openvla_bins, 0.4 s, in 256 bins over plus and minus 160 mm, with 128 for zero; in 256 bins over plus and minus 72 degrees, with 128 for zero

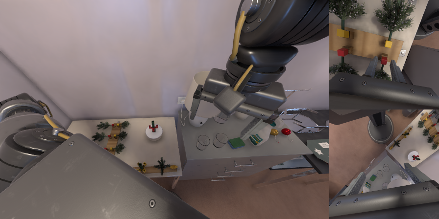R 129 34 267, 0 67 74, -88 -35 32, 110. L -450 375 754, 8 67 74, 5 74 -68, 35. Base. Camera 869, 0 -67 -74

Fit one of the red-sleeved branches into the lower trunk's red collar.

128 128 128 128 128 128 255 128 131 131 128 128 129 80 128 128 128
